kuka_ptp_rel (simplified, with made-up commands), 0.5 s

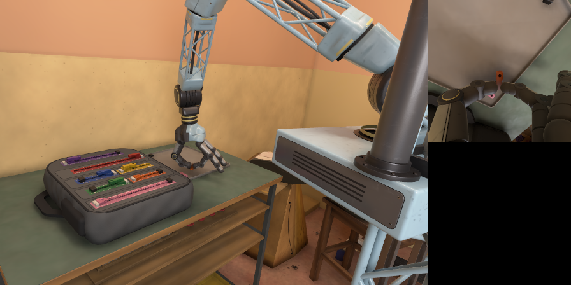R joints -45 55 -28 105 33 35 122, 631 230 752, -7 -11 -99, -56 -82 13, 4, tips 0 -16 158, 30 118 162, 0 12 160, -30 115 165. Torso joints 501. Base. Camera -307 629 1184, 85 -44 -30, -43 -90 9

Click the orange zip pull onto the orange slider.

PTP_REL {A1 -3.36, A2 -10.99, A3 1.29, A4 4.52, A5 -13.70, A6 -0.07, A7 -19.32}
GRIP(0.0)
SET_thumb({thumb_x 0.0, thumb_y 2.0, thumb_z -0.9})
SET_index({index_x 0.0, index_y -5.7, index_z 4.9})
SET_middle({middle_x 0.0, middle_y -4.1, middle_z -2.6})
SET_ring({ring_x 0.0, ring_y -3.5, ring_z 2.1})
